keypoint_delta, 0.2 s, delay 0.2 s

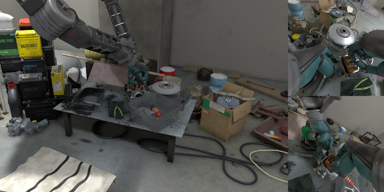R -18 539 1145, 1 100 0, 79 -1 61, 0, tips 18 37 106, 19 53 108, 7 44 65, -10 42 58. L -29 579 1192, -25 66 -71, -88 -46 -11, 17, tips 15 -24 124, 15 -67 125, 7 -44 63, -10 -43 56. Base. Camera 639, 1 46 89, 100 -2 0

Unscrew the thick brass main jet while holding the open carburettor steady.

R497506498505500496494500506t502518489i504484489m500500499r500501499 L498501500513506501486492497t499492499i502508498m500500500r500500500 B500500500
